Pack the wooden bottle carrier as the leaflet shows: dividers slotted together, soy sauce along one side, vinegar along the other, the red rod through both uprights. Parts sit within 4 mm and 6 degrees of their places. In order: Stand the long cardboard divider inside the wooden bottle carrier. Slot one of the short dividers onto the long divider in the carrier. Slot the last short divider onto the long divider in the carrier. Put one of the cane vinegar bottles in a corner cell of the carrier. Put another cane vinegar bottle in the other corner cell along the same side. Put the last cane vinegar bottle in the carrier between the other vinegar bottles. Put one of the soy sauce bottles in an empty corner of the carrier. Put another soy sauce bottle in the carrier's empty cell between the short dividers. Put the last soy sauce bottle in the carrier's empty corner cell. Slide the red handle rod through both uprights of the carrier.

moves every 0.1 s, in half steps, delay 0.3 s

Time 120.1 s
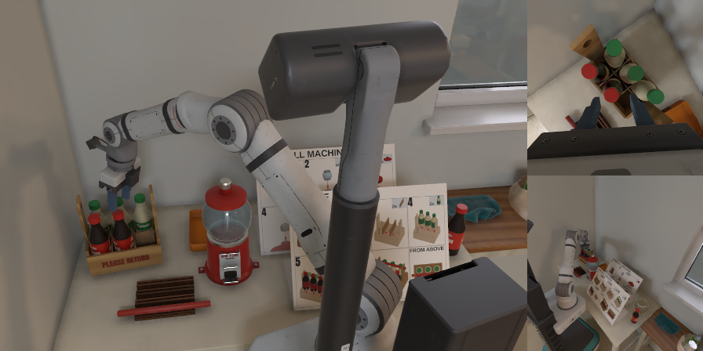C533 R406685502480597509535499594048e488598445

R606472537
R608476536
R608478536499500497500
R609480534498500495500
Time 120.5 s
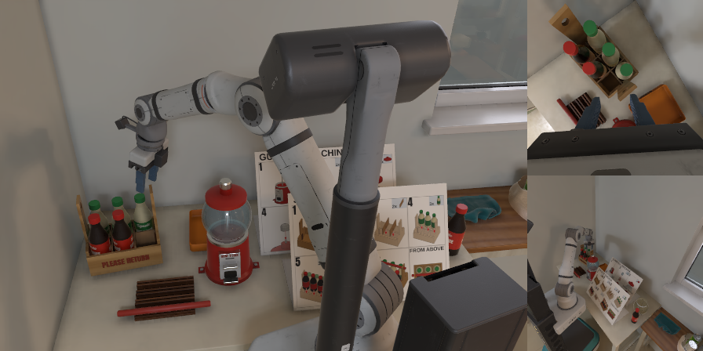C533 R425675509480597509535499594048e501589444

R610482532498500495500
R610482530498500495500
R610482530498500493500
R610484530
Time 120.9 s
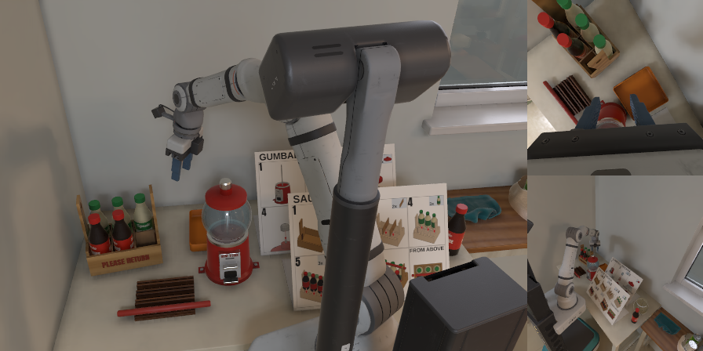C533 R448671516481598508535499594048e513582443

R612486526498500495500
R612486525498500495500
R613488523498500493500
R613490523
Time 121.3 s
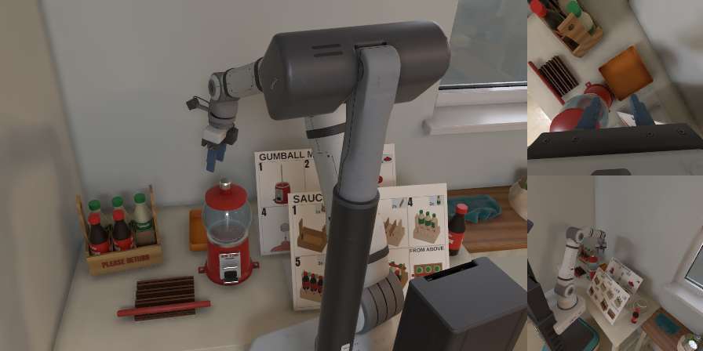C533 R470668522484599507535499594048e523579442

R614490521500500494500
R614492519498500493500
R615492517
R615494517498500495500
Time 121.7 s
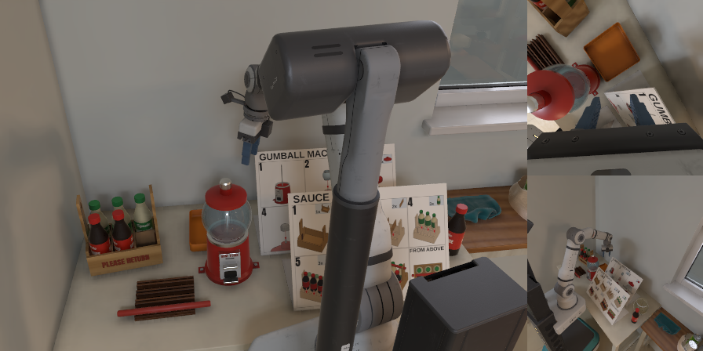C533 R494665526487599505535499594048e532576441

R616494513498500495500
R614496513498500493500
R615498511498500493500
R616498509498500493500
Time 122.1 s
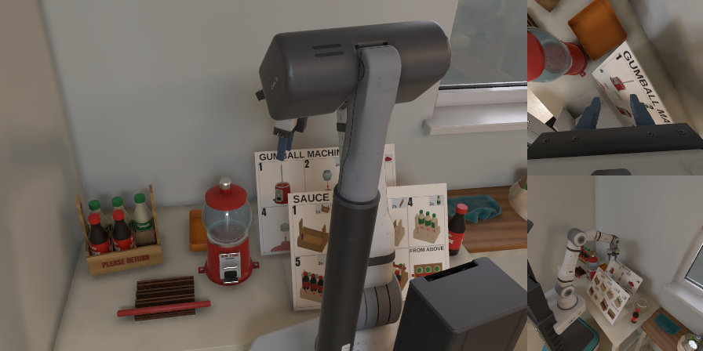C533 R517664529491600504535500594048e539575440

R616498507
R616500507498500495500
R615502504498500495500
R615504504498500493500
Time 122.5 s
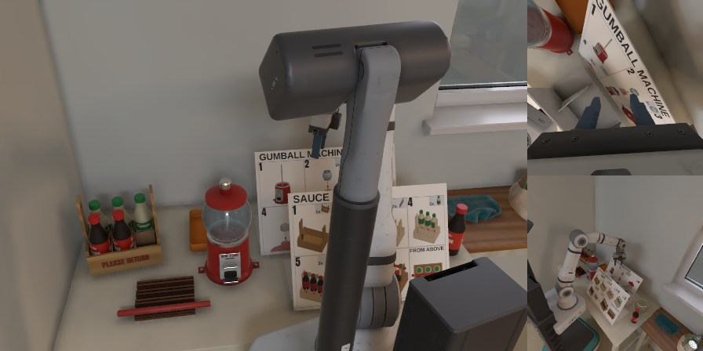C533 R541663531495600502535500594048e545575441

R616504501498500493500
R617504499
R615506498499500496500
R613508497
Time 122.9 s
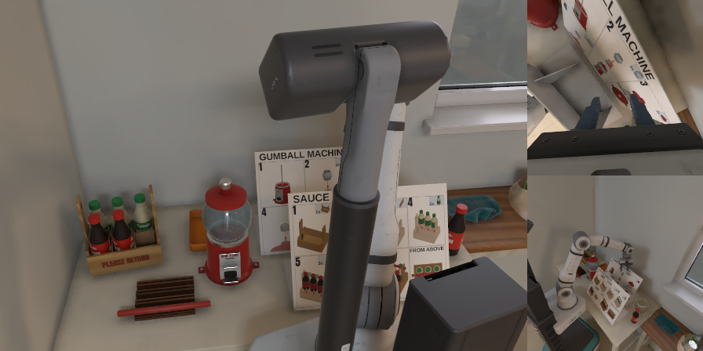C533 R565664531498600501535500594048e552576443

R613506497
R616506496
R616506496
R615508498
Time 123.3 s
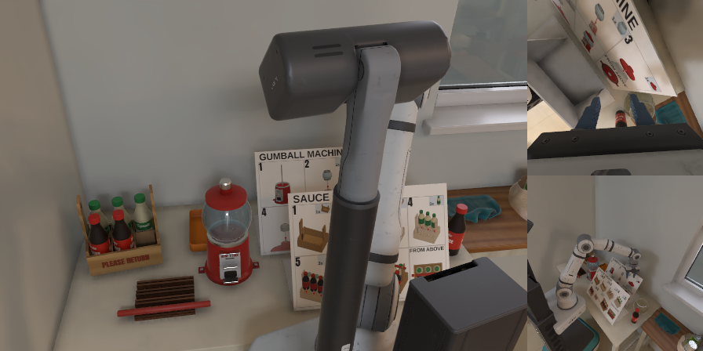C533 R588665530500600500535500594048e560578446

R615508498
R614512495
R610522488
R601538478
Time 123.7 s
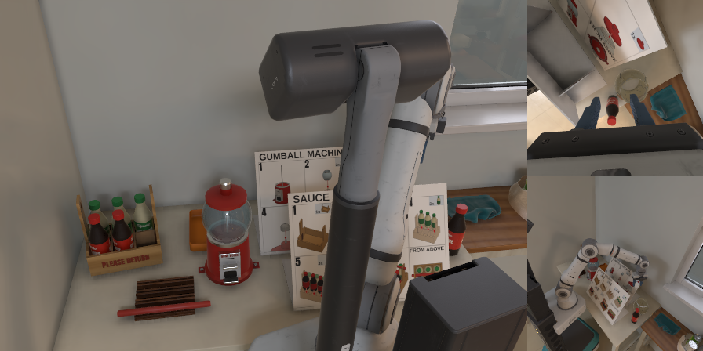C533 R612666529500600500535500594048e569581449

R582558465
R561576454
R536586447
R519586447
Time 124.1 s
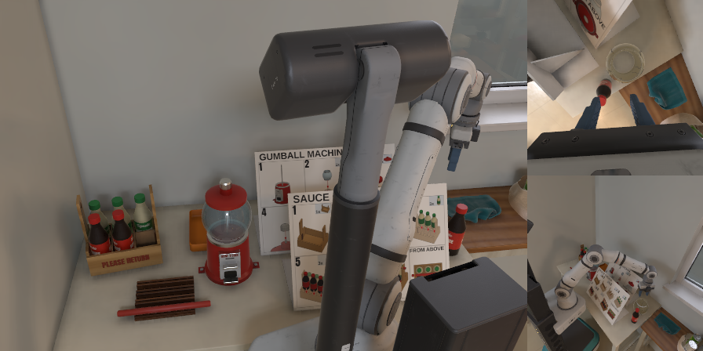C533 R634672526500600500535500594048e580587453

R504570457
R500550468
R498526482
R498510493
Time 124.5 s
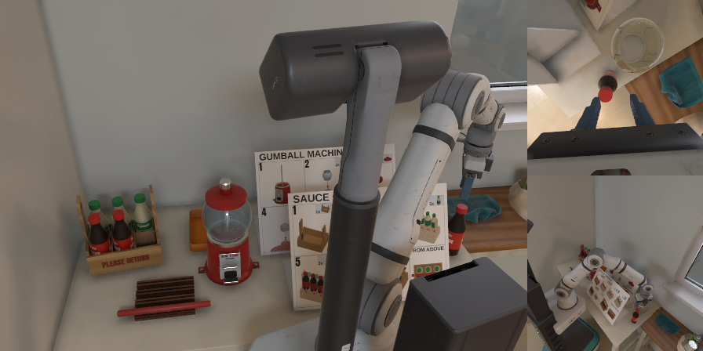C533 R640689515500600500535500594048e586589452

hold
hold
hold
R497512497
R494524494
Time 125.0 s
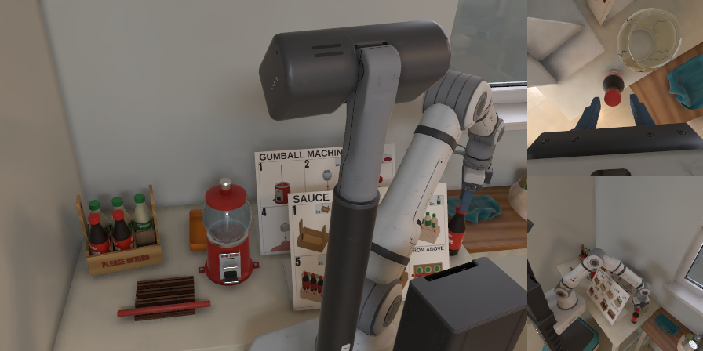C533 R640694512500600500535500594048e587589451

R496532494
R498526499502500501500
R500516500
hold
hold
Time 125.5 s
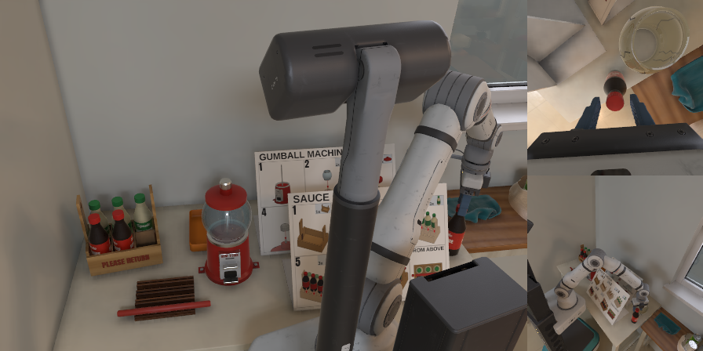C533 R639698512500600500535500594048e588590452

R500500500500500500460
R500500500500500500460
R500500500500500500460
R500498500500500500461
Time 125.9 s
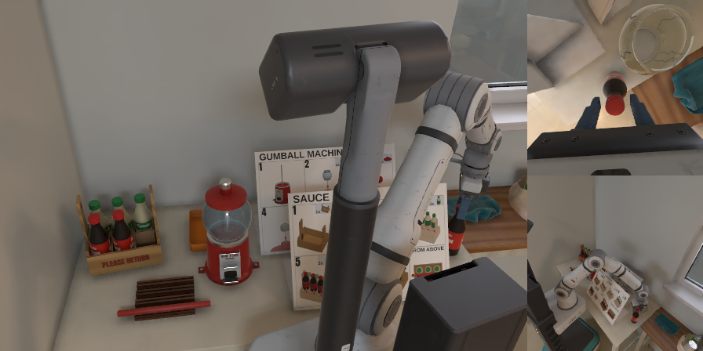C533 R639700512500600501535499594048e588591452

hold
hold
hold
hold
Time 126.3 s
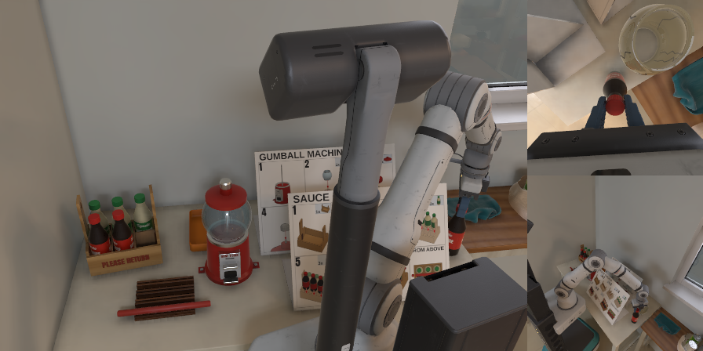C533 R639700512500600501535499594028e588591452

R499478502
R497452503
R495420509
R493398513
R492386516500502500500
R492384516500506500500
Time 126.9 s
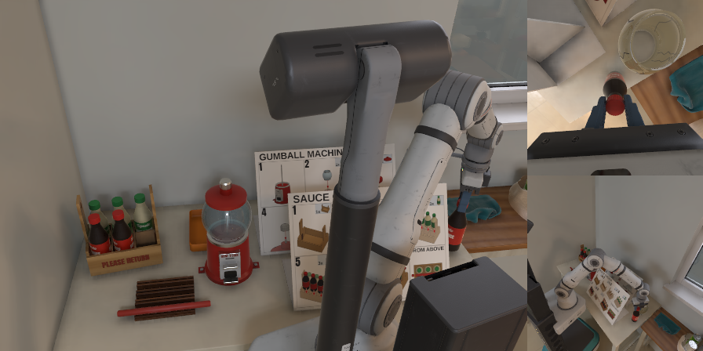C533 R639695512500600500535500594028e587589451

R492384516500516500500
R492384516500526500500
R486386516500530500500
R477388517501530498500
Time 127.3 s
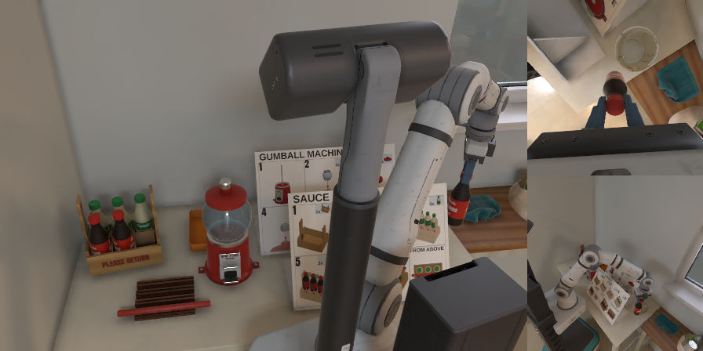C533 R637672515500600500538500593028e582584447

R460396518500532500500
R441406517500532500500
R417428518500532500500
R401450516500530500500
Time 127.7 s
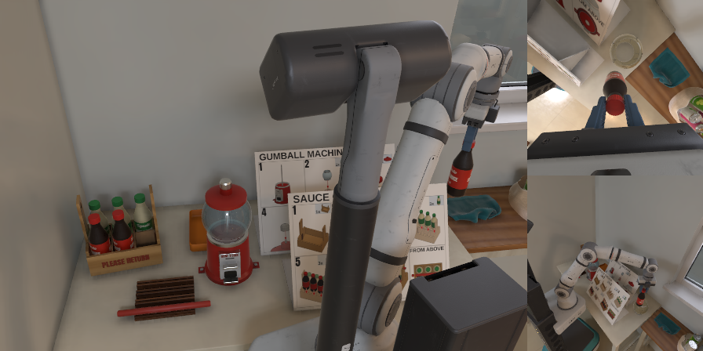C533 R634649519500600500556500583028e578582445

R391470515500530500500
R388484512500530500500
R386490511500532500500
R383492512499532502500
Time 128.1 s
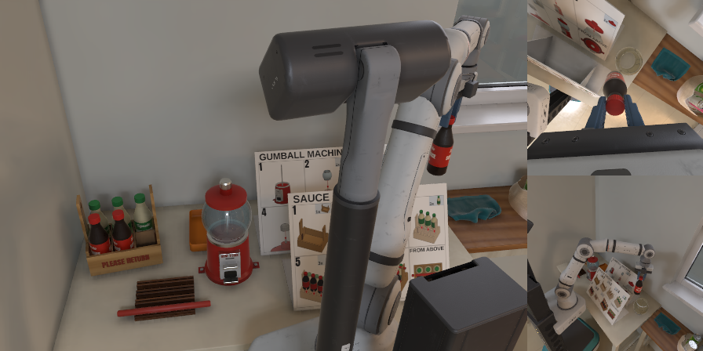C533 R617636522500600500573500568028e570578442

R385492513499532502500
R386494511500532500500
R384494510500532500500
R385492508502530501500
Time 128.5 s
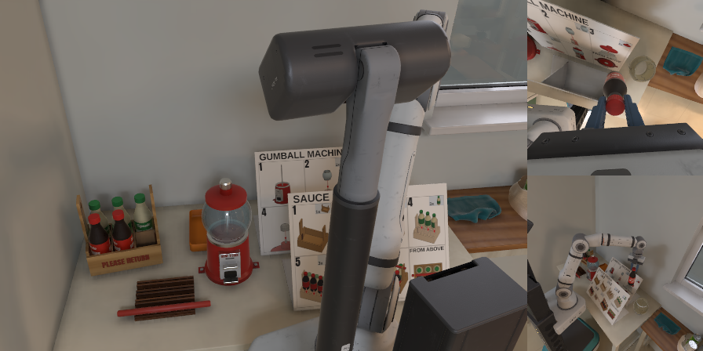C533 R593634525500600500587500550028e561575438

R385494508499530502500
R386494505499532502500
R384494504500532500500
R385494502500532500500
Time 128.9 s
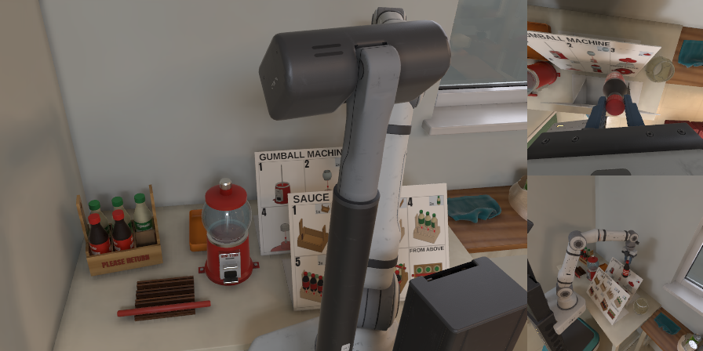C533 R570633528501600501595499530028e553573436

R384494498500530500500
R385496496499532502500
R386498494501532503500
R385498489500532500500
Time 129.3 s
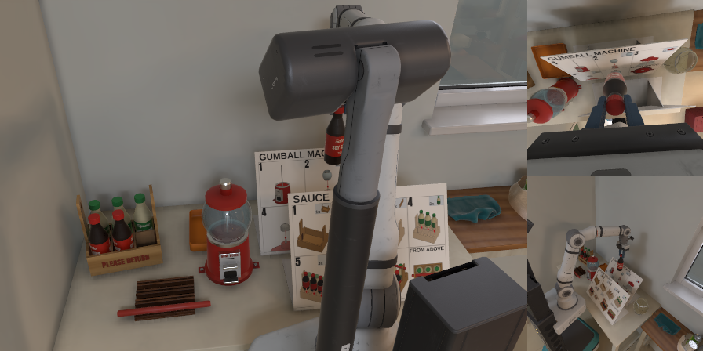C533 R546632529501600500600499508028e547573435

R386498487500530500500
R384500485500530500500
R388500482499532502500
R387500477500532500500
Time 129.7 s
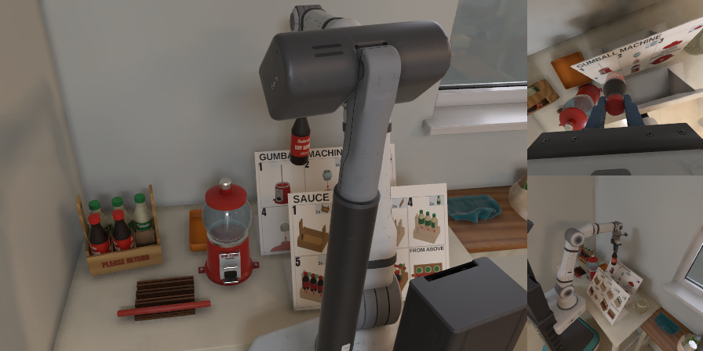C533 R522632527501600500599499486028e541573436

R388502475500532500500
R388504474500532500500
R390504470499532502500
R391502466499530502500
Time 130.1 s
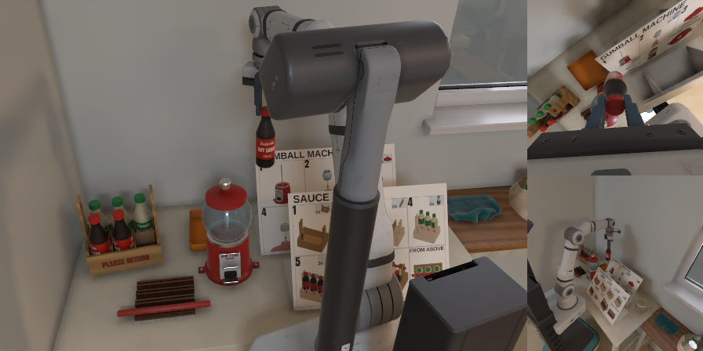C533 R499633524501600501593499464028e534574437

R391504462500530500500
R391506460500532500500
R394508457500532500500
R396506453500532500500
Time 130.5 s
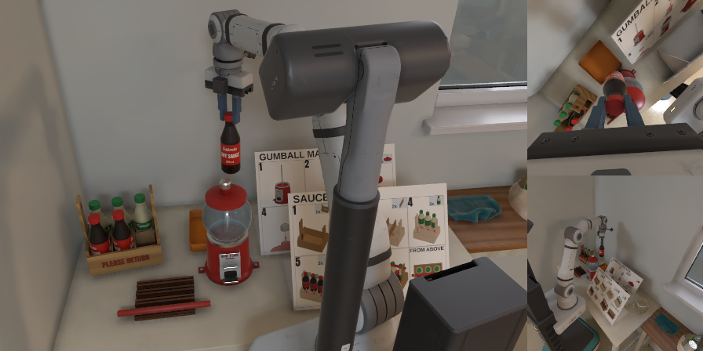C533 R476634518501600500583500445028e526576438

R396510451500532500500
R398516452500532500500
R401530457500530500500
R405544462500530500500
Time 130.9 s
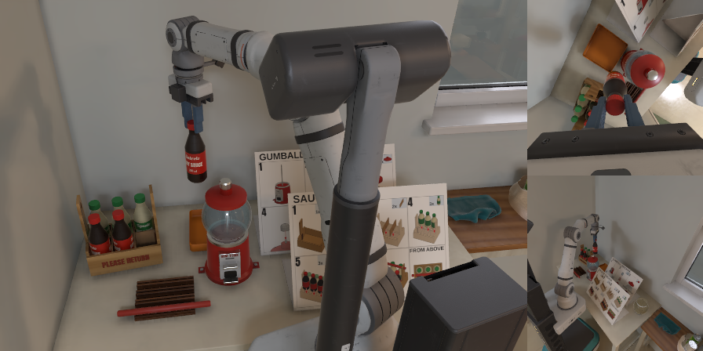C533 R454636509501600500569500427028e517579439

R413562471500532500500
R424576482500532500500
R439590493500532500500
R449598506502532501500
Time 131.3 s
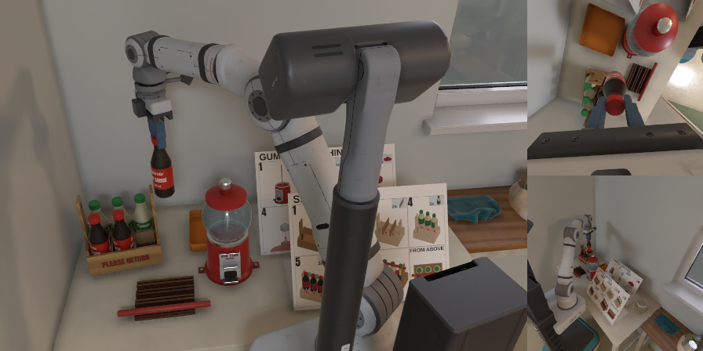C533 R434643501501600500551500414028e505584440

R464602513500530500500
R477598517500528500500
R487580519500522500500
R493556514500516500500
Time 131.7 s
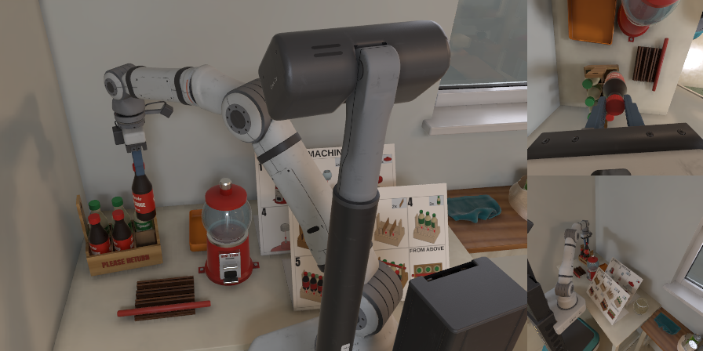C533 R421662500501600501531500405028e495592443

R497526508500510500500
hold
hold
R501496498
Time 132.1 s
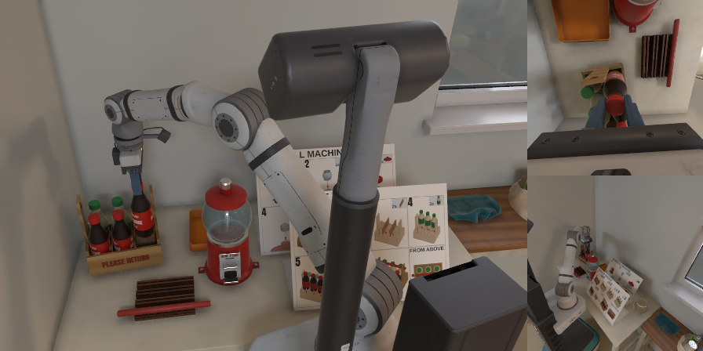C533 R418677504502600500517500401028e490598448

R500500500
R500506500499498502500
R499514502501498503500
R501524503
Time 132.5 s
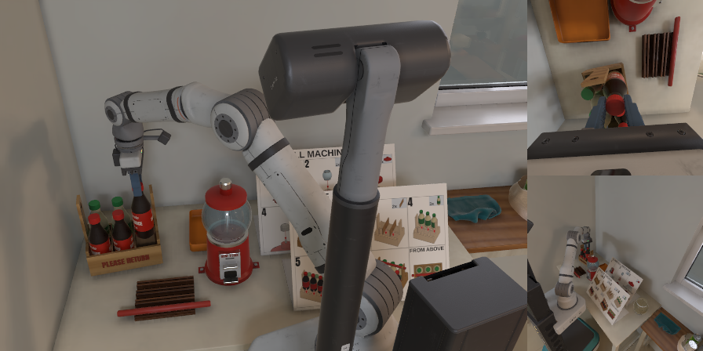C533 R418678504502600500516500401028e489599448

R500532500
R500544500
R500552500
R503556499
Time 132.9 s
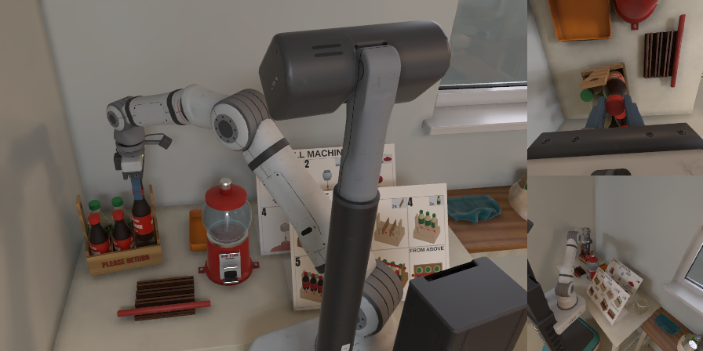C533 R418682504500600501517501401028e489599448

R503552499
R501538498
R500524500
R500510500
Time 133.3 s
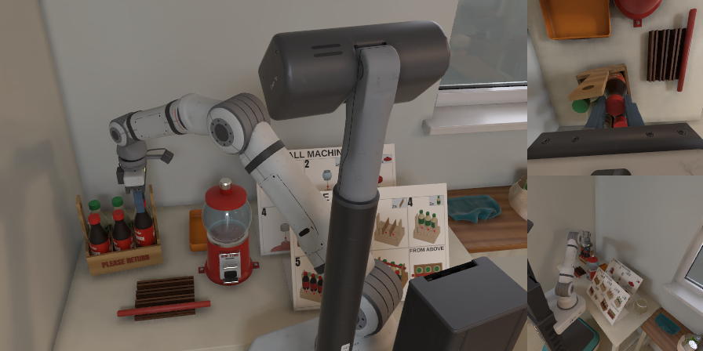C533 R418693504500600501517501401028e487602450

R500506500500500500512
hold
hold
hold
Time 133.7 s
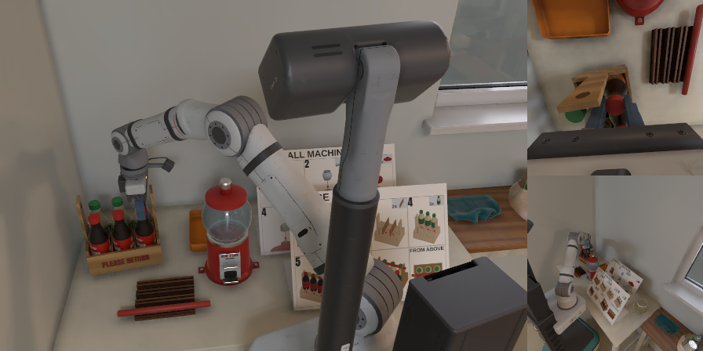C533 R418698504500600501517501401028e486604451

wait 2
R500478500
R501460498500500500494
R501454496
R501466490
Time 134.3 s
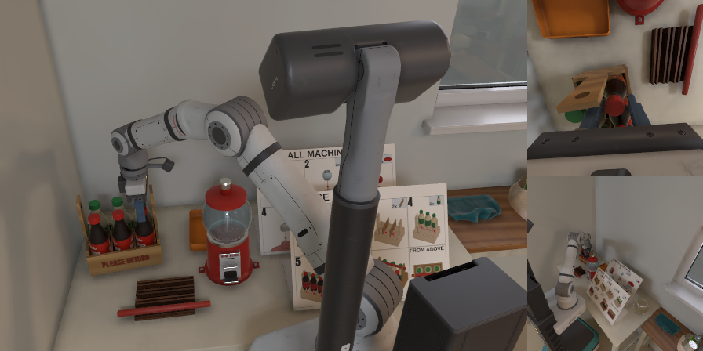C533 R418698504500600501517501401040e486604451

R506472470
R515476444
R529492417
R541514402
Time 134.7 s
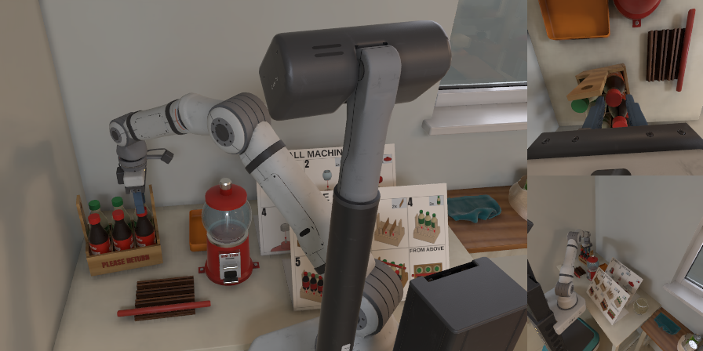C533 R418690504500600501517501401034e488601449

R553534402
R560542409
R569550418
R573556426
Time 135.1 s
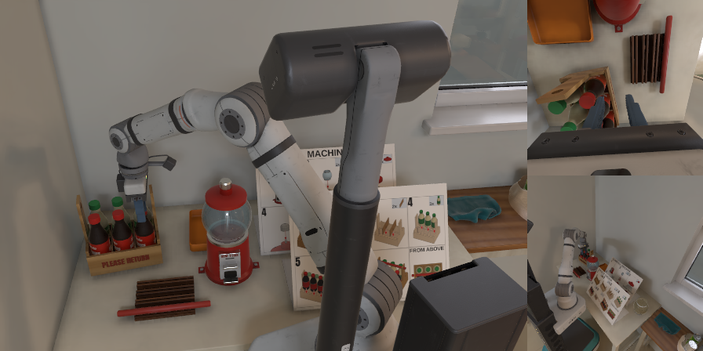C533 R423689489500600501517501401034e493592440

R578560434
R580564441
R584566449500502500500
R583570457
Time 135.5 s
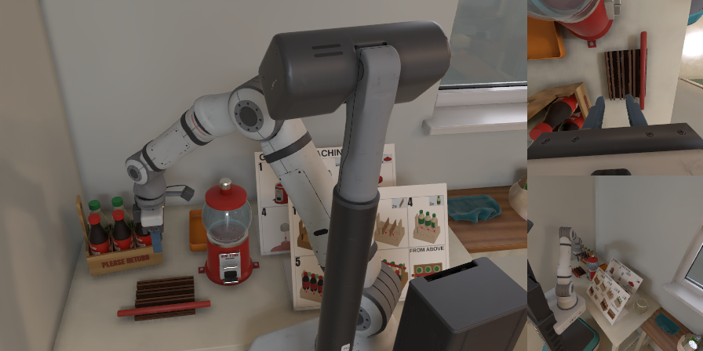C533 R436699471500600501517501401034e500584432

R582572465
R576572476
R560562487
R539546497
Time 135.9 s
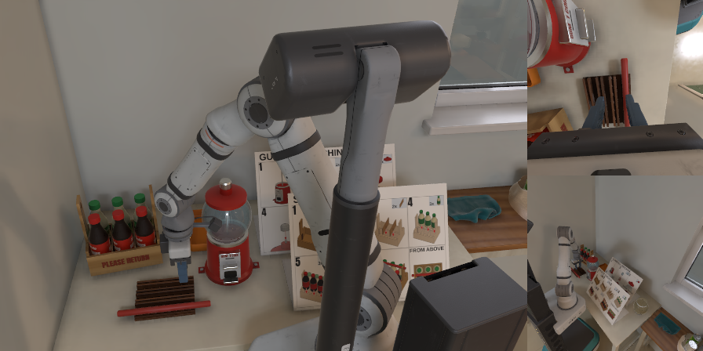C533 R452713460500600501516501401034e503582430

R519526500
hold
R500500500
hold
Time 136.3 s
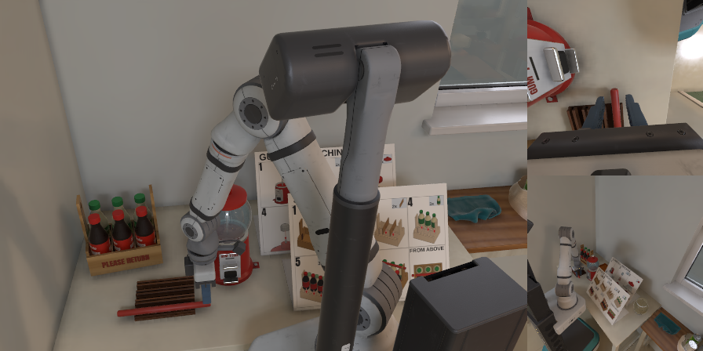C533 R465726457500600501516501401034e501584433

hold
hold
R500500500
R499502502
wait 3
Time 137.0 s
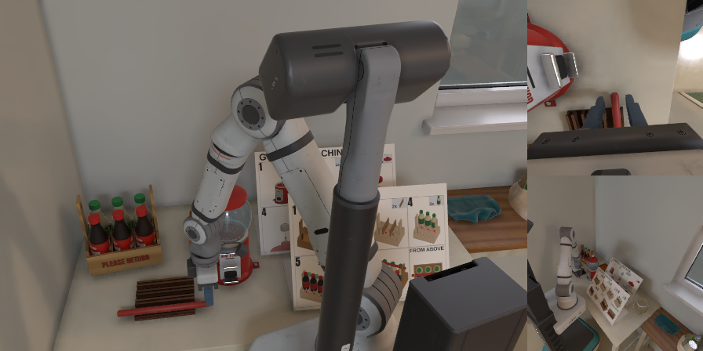C533 R465727457500600501516501401034e500585434

R500518500
R500536500500502500500
R500544500
R500534500
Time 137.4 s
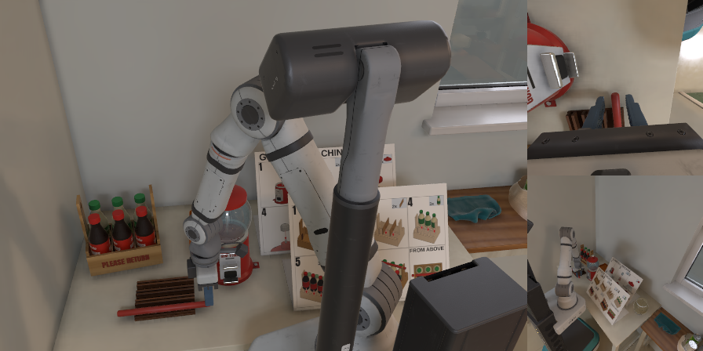C533 R465727457500600501516501401034e500585434

R501520498
hold
hold
R500498500500500500466
